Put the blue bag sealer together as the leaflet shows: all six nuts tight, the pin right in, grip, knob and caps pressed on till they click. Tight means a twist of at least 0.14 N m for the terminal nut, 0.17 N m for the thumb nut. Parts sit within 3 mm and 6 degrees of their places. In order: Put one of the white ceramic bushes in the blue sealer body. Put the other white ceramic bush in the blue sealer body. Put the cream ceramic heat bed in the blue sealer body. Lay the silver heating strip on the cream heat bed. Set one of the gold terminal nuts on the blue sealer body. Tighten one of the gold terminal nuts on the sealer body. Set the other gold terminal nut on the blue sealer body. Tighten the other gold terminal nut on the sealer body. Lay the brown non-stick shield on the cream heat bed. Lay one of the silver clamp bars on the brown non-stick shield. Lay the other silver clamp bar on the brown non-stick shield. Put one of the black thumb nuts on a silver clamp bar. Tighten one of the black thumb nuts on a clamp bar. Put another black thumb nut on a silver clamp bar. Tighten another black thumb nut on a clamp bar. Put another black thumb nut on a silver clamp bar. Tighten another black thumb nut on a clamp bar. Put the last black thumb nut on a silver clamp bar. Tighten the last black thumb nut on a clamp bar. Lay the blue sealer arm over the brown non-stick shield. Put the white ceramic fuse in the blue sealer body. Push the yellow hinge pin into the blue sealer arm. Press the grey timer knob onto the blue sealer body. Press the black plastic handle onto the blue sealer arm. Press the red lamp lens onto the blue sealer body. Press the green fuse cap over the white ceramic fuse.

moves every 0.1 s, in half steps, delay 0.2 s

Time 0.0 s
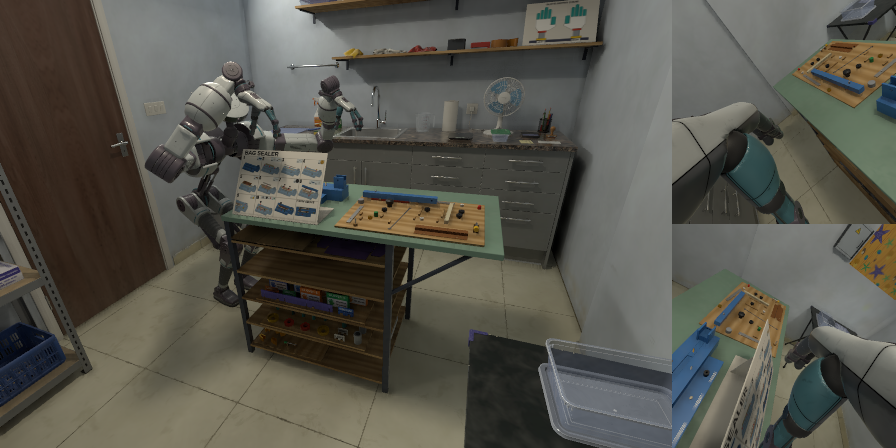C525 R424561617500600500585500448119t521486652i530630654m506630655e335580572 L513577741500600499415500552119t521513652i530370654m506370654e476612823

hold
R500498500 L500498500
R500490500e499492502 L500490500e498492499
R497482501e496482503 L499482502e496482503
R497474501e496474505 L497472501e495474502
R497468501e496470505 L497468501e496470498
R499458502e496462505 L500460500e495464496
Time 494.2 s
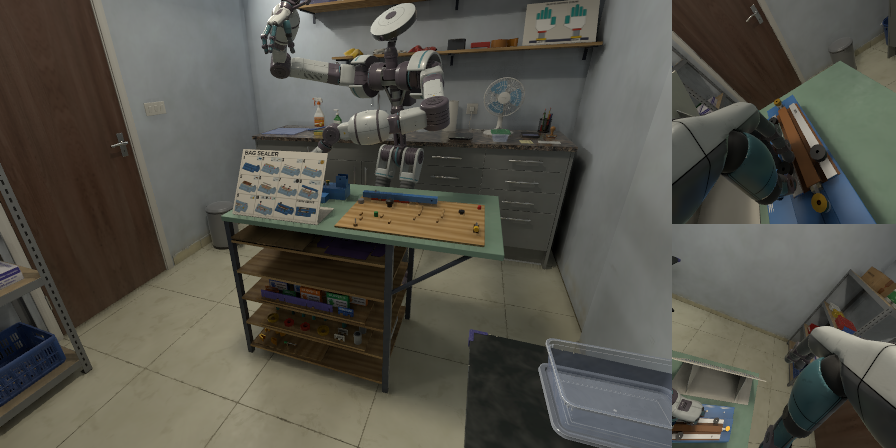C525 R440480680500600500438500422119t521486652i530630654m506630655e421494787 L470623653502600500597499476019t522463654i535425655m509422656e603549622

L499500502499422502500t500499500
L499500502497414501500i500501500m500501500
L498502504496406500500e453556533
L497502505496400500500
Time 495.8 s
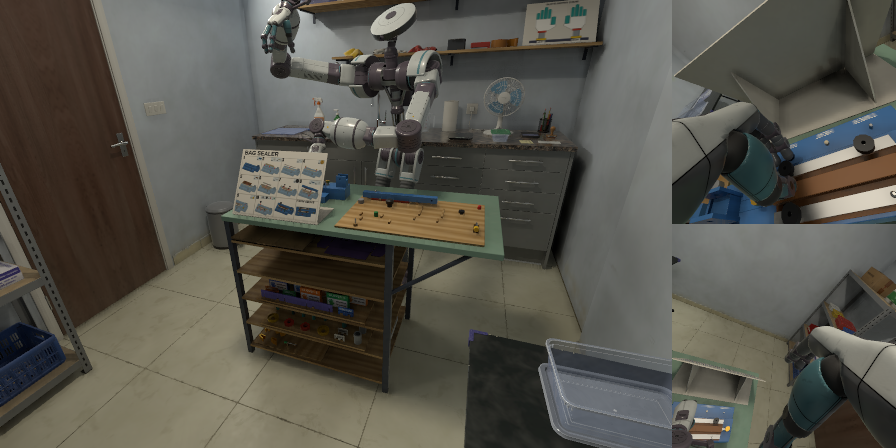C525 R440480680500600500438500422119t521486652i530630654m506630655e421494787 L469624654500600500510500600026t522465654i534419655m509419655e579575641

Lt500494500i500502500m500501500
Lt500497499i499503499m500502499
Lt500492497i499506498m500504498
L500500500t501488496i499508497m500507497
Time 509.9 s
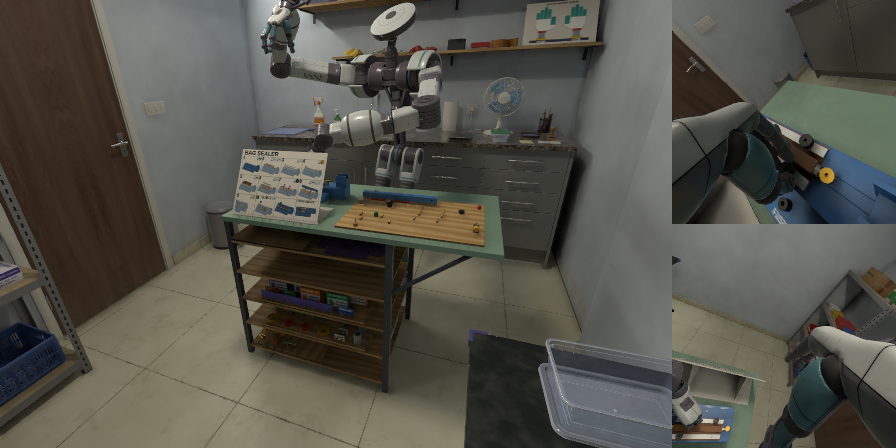C525 R440480680500600500438500422119t521486652i530630654m506630655e421494788 L470623653500600500570500428015t521460653i534425655m508425654e594548623

L501498503499440502500i500499500m500499500
L500498500499440502500t501502500i500498500m500498500e523494494
L500500500499440502500t500503500i500497500m500497500
L500502500499438502500t500502500i500497500
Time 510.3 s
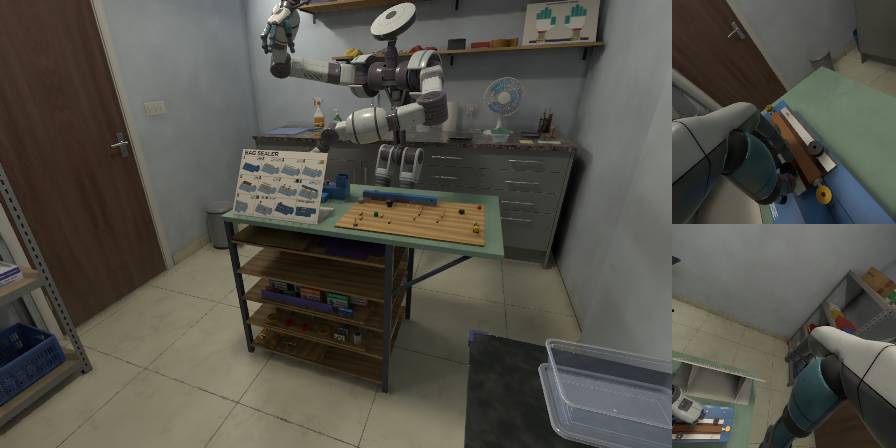C525 R440480680500600500438500422119t521486652i530630654m506630655e422494788 L470623654501600500592499461018t521461653i534423655m508423654e600543621

L499500502497436501500
L499498502497430501500t500501500m501499500
L499498502497422501500e485546517
L499500502497412501500
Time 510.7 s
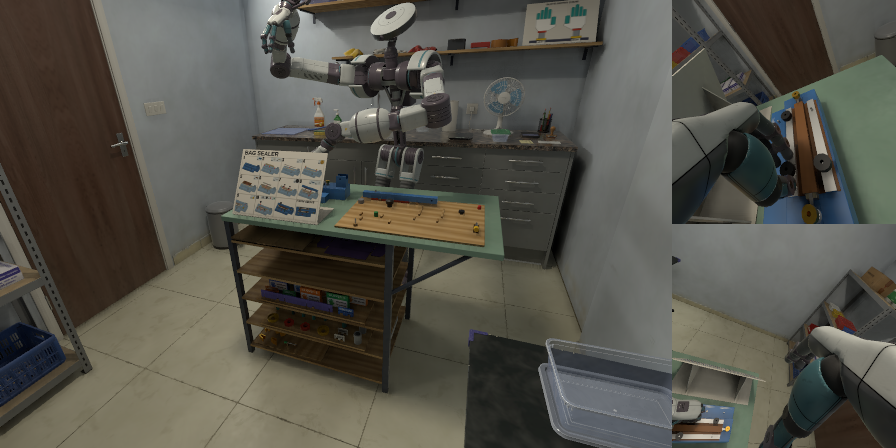C525 R440480680500600500438500422119t521486652i530630654m506630655e421494788 L470623653501600500600499505023t522464653i534420655m508421654e603547621

L498500504497400501500e444554533
L499504506496392500500
L498502504495390497500e405552549
L497504505496396498500
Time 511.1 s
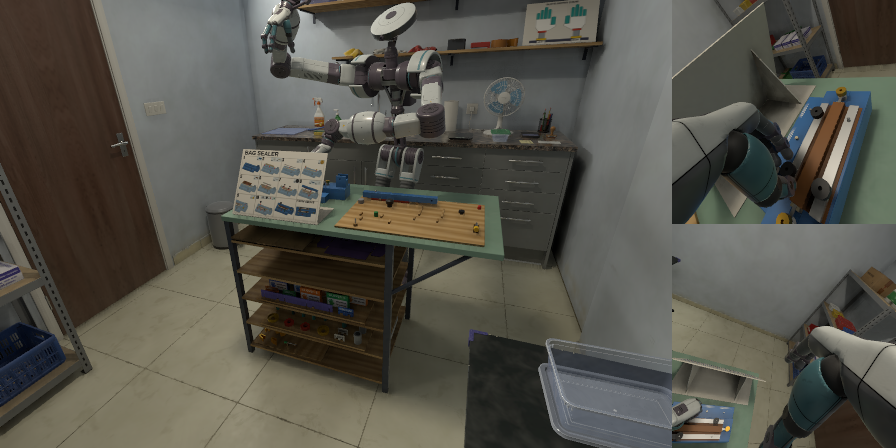C525 R440480680500600500438500422119t521486652i530630654m506630655e421494788 L470623654500600502577499564024t522464653i534419655m509420654e598558626

L496502503496410498500e411542554
L499504502495436496500
L499502502495468496500
hold
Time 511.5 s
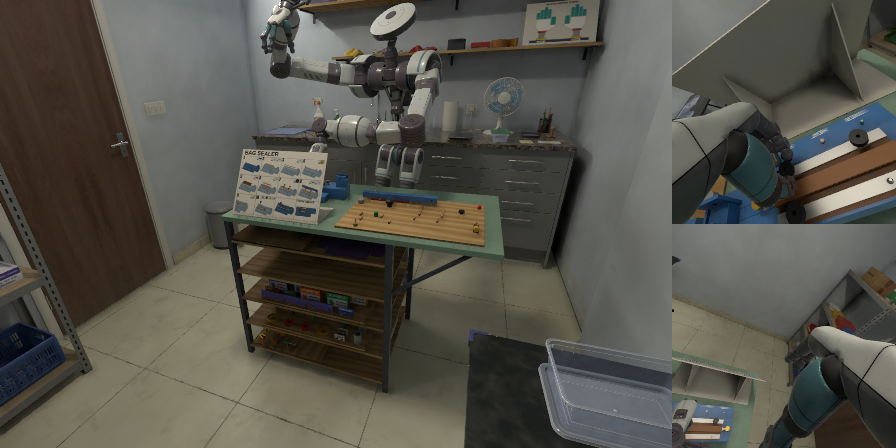C525 R440480680500600500438500422119t521486652i530630654m506630655e421494787 L469624654499600501513499599024t522464653i534419655m509420654e580569637

hold
hold
Lt500498500i500504499m500503500
Lt500496500i500506499m500504500
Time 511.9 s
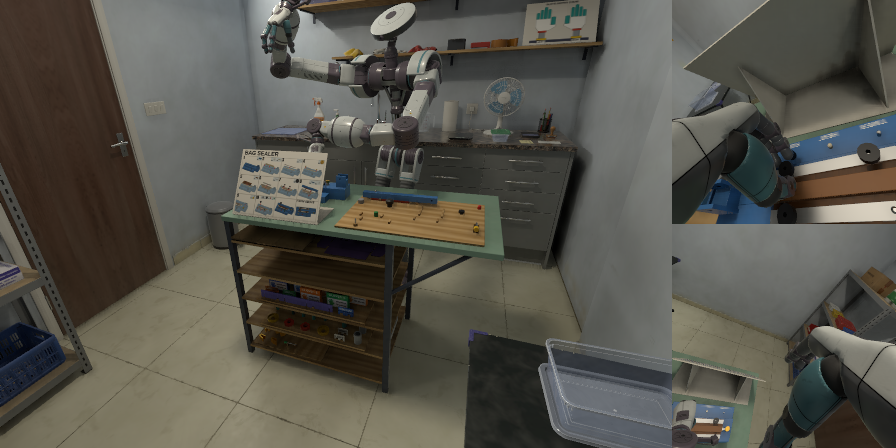C525 R440480680500600500438500422119t521486652i530630654m506630655e421494788 L469624654500600500499500600024t522464653i534419655m509420654e576571640

Li500505500m500504500
Lt500497500i500499500m500499500
Lt500500501
Lt500497499i499503499m500503499
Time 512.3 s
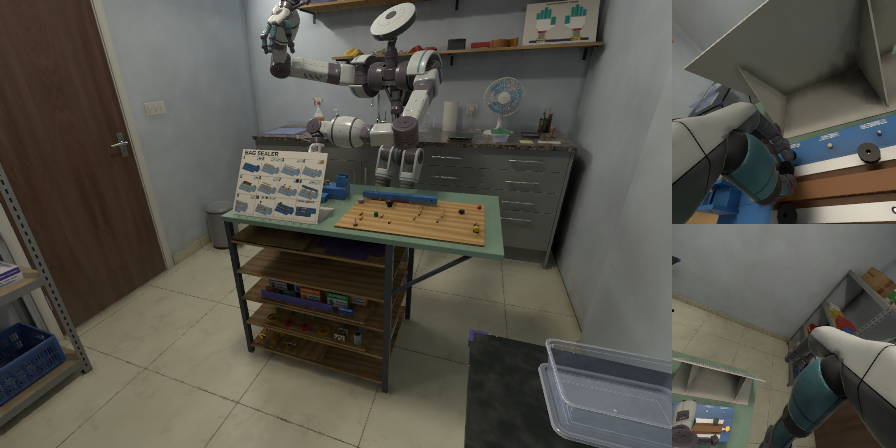C525 R440480680500600500438500422119t521486652i530630654m506630655e421494788 L469624654500600499499501600018t522461653i534423655m509422655e576571640

L500500500t500492497i499506498m499506498
Lt501488496i499508498m499508497
L500500500500508500500
L500500500500520500500m500506498
L500498500502538501500e533476474
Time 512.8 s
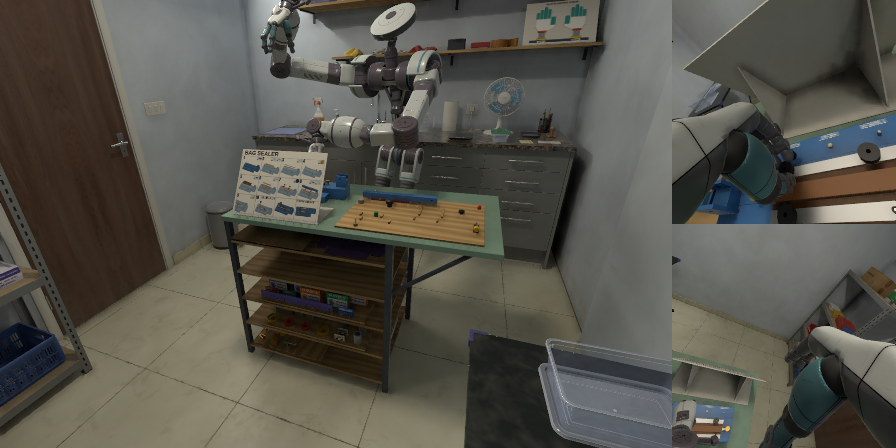C525 R440480680500600500438500422119t521486652i530630654m506630655e421494788 L469624654501600499499501600015t522459652i534423654m509423654e576571640

L500498500502560501500
L503498499502578501500
L503500499502590501500e579456452
L501498498502596501500
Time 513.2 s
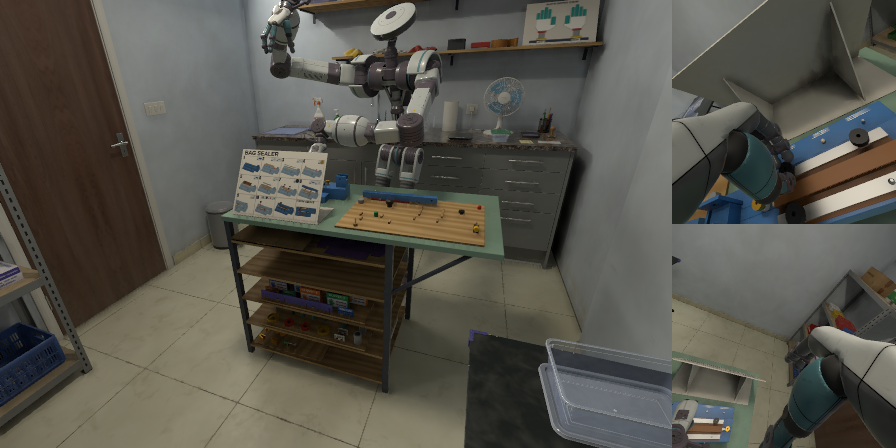C525 R440480680500600500438500422119t521486652i530630654m506630655e422494788 L469624654501600499527500596015t522459652i534424654m509424654e582567635

L502498496502596501500
L502500496504588502500e560454469
L500500496504576502500
L500500496504568502500
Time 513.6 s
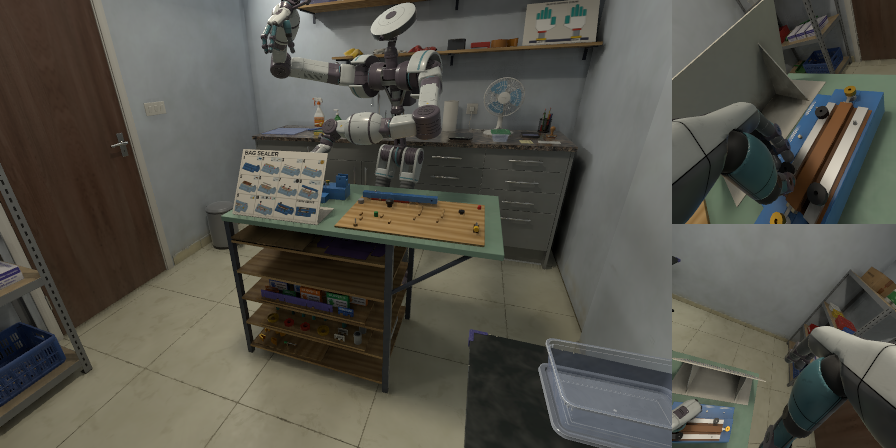C525 R440480680500600500438500422119t521486652i530630654m506630655e421494788 L470624654502600498582500558014t522459652i534424654m509424654e597557626

L499500497504562500500
L499500497504556500500
L501500498504554500500
L501500498503554499500e488466492
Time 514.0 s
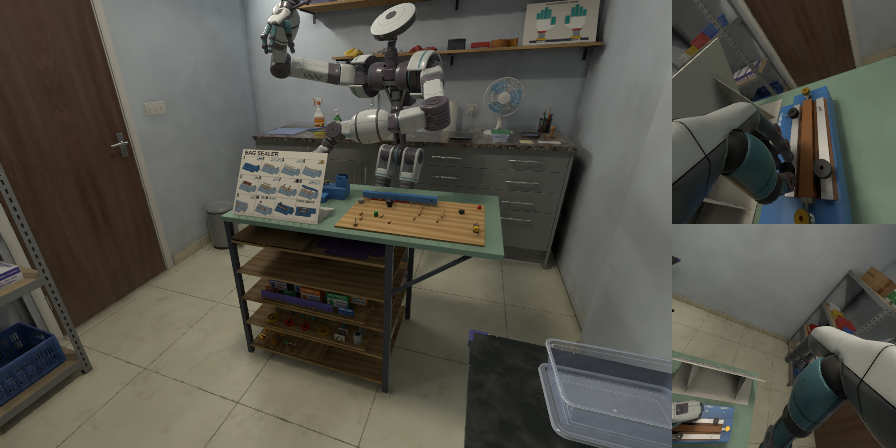C525 R440480680500600500438500422119t521486652i530630654m506630655e421494788 L470624654501600498600499509014t523459652i534424654m509425654e603548622

L501500498503554499500t499489497i499506499
L500500500503556499500
L500500500503558499500
L500502500503558499500
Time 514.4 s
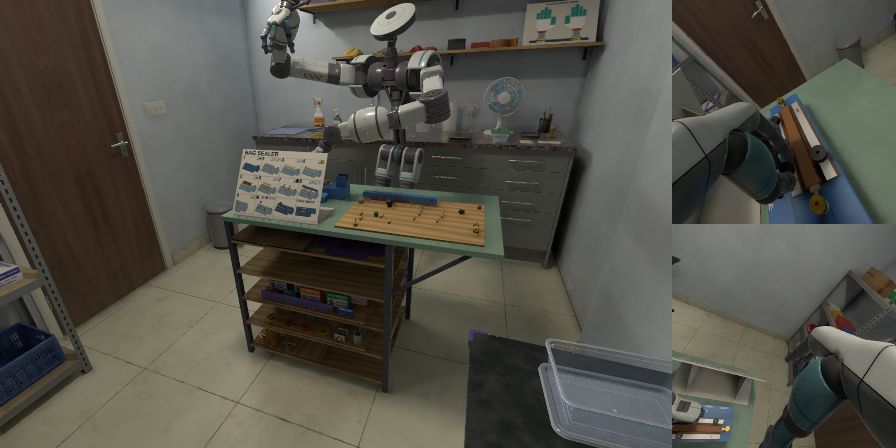C525 R440480680500600500438500422119t521486652i530630654m506630655e421494787 L470623654501600499595499470014t522459652i534424654m509425654e601542620

L501502498503558499500
L501502498501546498500
L500502500501522498500t500495499i499504498m500503499
L500502500t500497499m500502499
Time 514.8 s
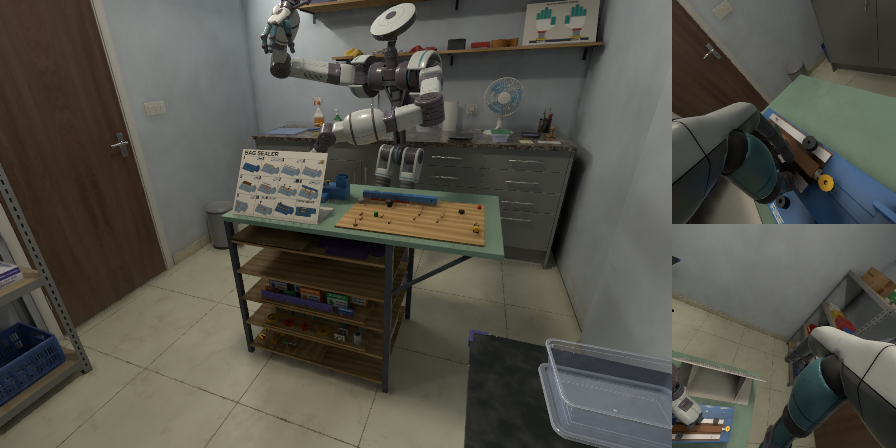C525 R440480680500600500438500422119t521486652i530630654m506630655e421494787 L470623653500600500574500433013t521458652i534424655m509424654e595546622

Lt500498500i499502500m500501500
hold
L500502500500490500500t500498500i500501500m500501500e506490496
L500500500500472500500t500499500i500501499m500501500
